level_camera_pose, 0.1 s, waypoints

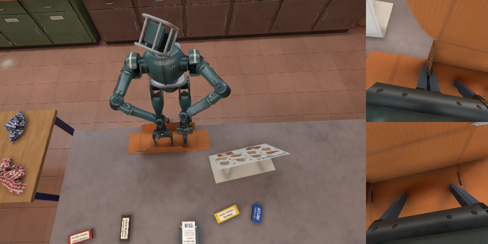R -200 1396 472, 3 87 -49, -100 0 -5, 110. L -41 1363 469, 1 74 -67, -100 0 -2, 3. Base. Camera 1414, -4 91 42, 100 4 0
R450849368503587451400500495110 L490841367501574433400500498003 B500500500

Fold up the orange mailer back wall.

R450854368503588453400501496110 L490844368502574433400500498003
